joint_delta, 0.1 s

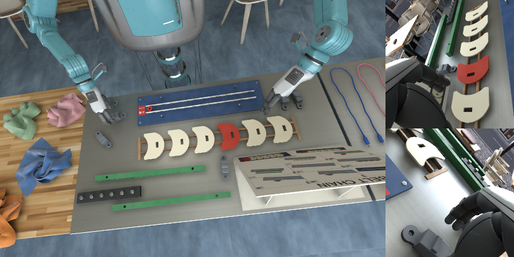R joints -8 48 -22 122 19 -56 31, 355 -266 53, 0 0 -100, 98 20 0, 57, tips 15 12 124, 21 84 125, 4 84 126. L joints 40 69 -48 88 103 -55 -52, 452 384 153, 0 -1 -100, -59 81 -1, 96, tips 15 12 123, 21 -106 124, 4 -106 125. Torso joints 437. Base. Camera 755 119 736, -38 -5 -93, 11 99 -10

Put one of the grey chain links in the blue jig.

R501500500500500499500503t500498500i500501500m500500500 L501500500501498499499500
